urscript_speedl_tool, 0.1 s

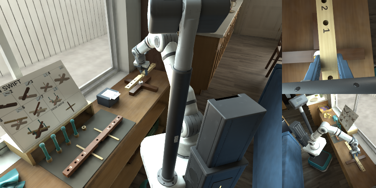R 20 636 1205, 18 92 34, 88 0 -47, 32. Base. Camera 773, 0 57 82, 100 1 0

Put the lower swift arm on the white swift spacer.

speedl(in_tool([0.007, -0.002, 0.010, -0.02, -0.01, 0.02]), a=5)
rq_move(254)
set_base([0.000, 0.000, 0.00])
